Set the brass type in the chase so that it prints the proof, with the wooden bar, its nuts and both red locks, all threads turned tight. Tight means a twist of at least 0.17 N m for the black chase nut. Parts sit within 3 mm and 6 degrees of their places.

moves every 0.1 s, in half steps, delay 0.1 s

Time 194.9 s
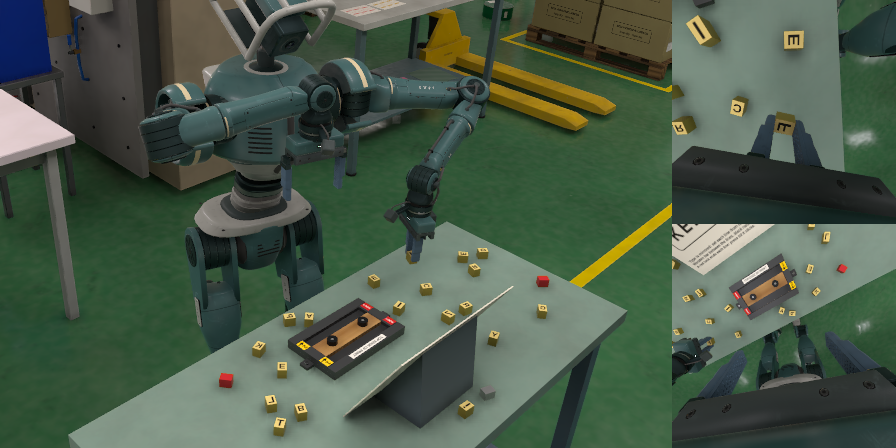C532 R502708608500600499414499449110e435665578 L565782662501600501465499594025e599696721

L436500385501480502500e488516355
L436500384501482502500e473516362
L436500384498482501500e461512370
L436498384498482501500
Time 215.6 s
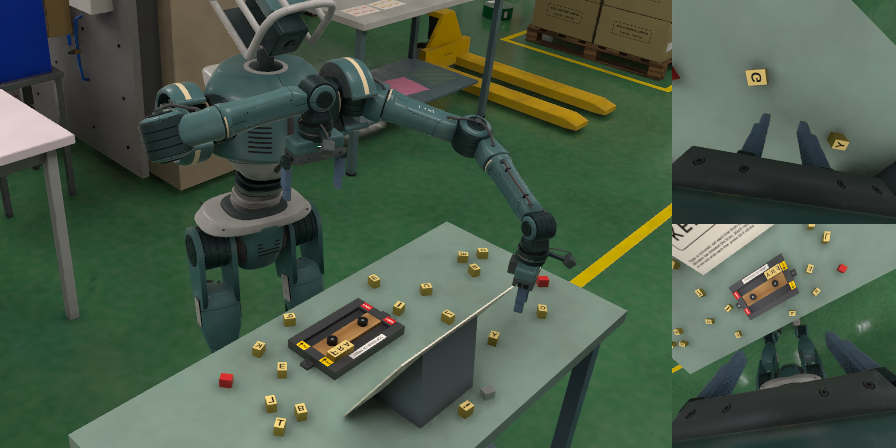C532 R502708608500600500414500449110e435664578 L631786627499600500465500406039e596707690

L566500524499466498500
L538502514500480500500
L519502507502490499500
hold
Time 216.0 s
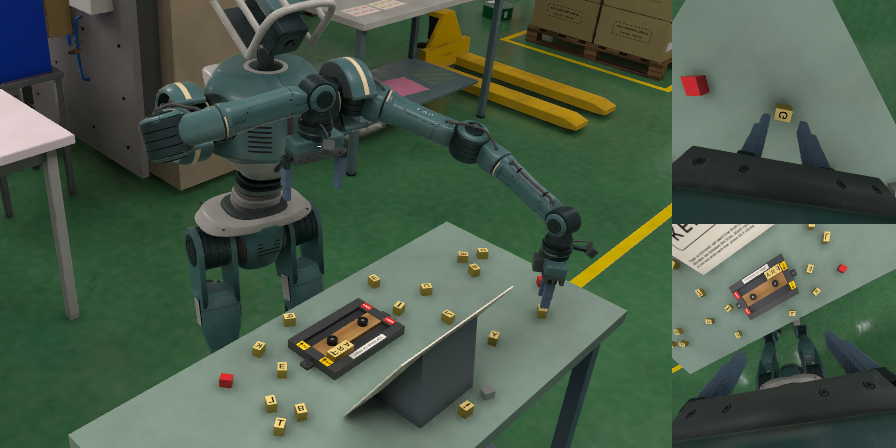C532 R502708608500600499414500449110e435664578 L643786632499600500488500401039e594709685

L502500499499500498500
hold
hold
L500502500
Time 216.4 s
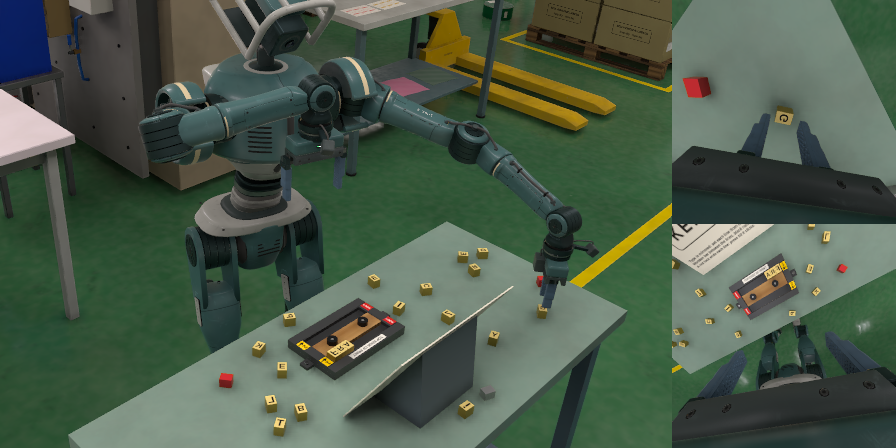C532 R501708608500600499414500449110e435664578 L644786632500600500489500401039e594709684

L498516501
L496532501
L498538499500502500500
L500534500500502500478
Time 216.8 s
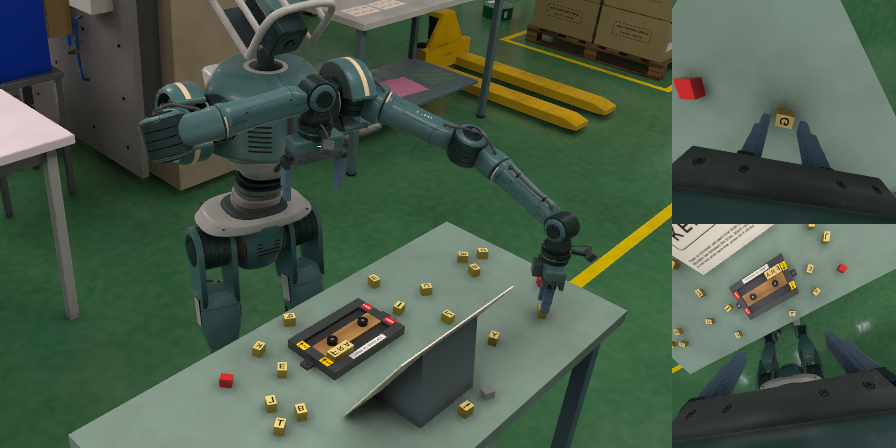C532 R501708608500600500414500449110e435664578 L643790632500600500488500401039e593711683

L498520501500500500500
hold
hold
L502500499
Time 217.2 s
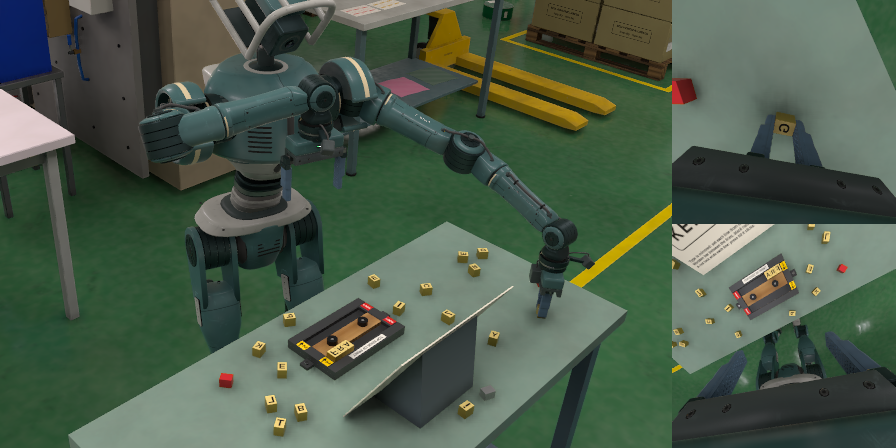C532 R501708608500600499414500449110e435664578 L643794632500600500488500401025e591714681

hold
L499496498
L500480500
L498462501
